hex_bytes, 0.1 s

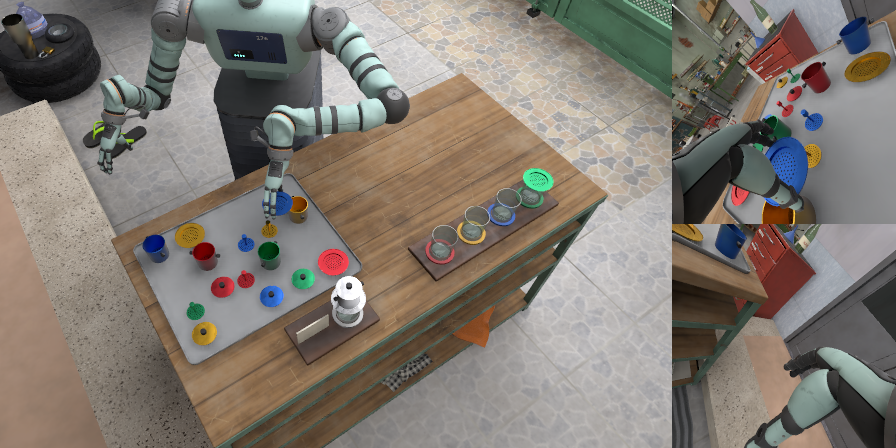R -634 1167 1039, 0 100 0, -44 0 -90, 81, tips 13 -10 103, 18 89 104, 3 90 105. L -158 1108 855, 0 100 2, 15 -2 99, 80, tips 3 -13 106, 18 -110 90, 3 -101 104. Base. Camera 1961, 0 82 57, 100 0 0

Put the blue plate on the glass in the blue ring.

8047FF7FE80080080000080080080080080080080080080069B8517E27FD80075630E800800800800800800800800800800800800
